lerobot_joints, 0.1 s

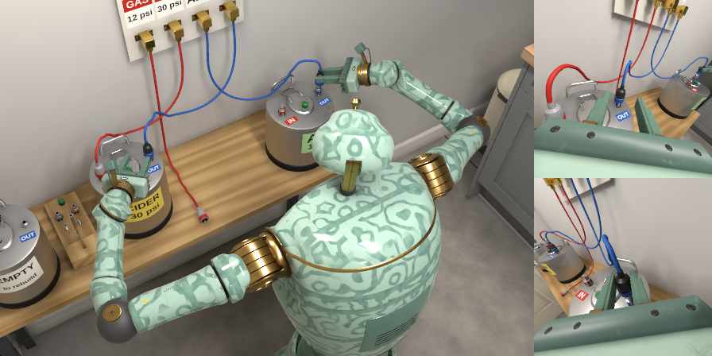R joints 51 65 -33 104 -87 40 -40, 618 -281 284, 69 66 -30, 68 -73 -2, 24. L joints 32 84 -22 112 -58 22 -53, 574 334 302, 77 -59 -24, -61 -79 -2, 44. Torso joints 235. Base. Camera -499 566 1591, 52 -31 -79, -50 -86 1
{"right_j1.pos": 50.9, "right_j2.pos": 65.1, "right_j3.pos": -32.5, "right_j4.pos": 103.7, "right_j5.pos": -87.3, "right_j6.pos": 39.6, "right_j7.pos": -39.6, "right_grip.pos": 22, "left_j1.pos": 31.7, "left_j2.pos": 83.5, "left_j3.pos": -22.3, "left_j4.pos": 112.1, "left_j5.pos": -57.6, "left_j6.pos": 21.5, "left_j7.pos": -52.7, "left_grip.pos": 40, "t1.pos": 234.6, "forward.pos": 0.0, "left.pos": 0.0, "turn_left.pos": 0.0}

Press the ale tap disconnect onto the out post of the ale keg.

{"right_j1.pos": 49.5, "right_j2.pos": 64.6, "right_j3.pos": -32.6, "right_j4.pos": 103.1, "right_j5.pos": -87.1, "right_j6.pos": 38.3, "right_j7.pos": -40.4, "right_grip.pos": 13, "left_j1.pos": 31.7, "left_j2.pos": 83.5, "left_j3.pos": -22.2, "left_j4.pos": 112.0, "left_j5.pos": -57.5, "left_j6.pos": 21.5, "left_j7.pos": -52.9, "left_grip.pos": 40, "t1.pos": 234.6, "forward.pos": -0.1, "left.pos": 0.1, "turn_left.pos": 0.0}
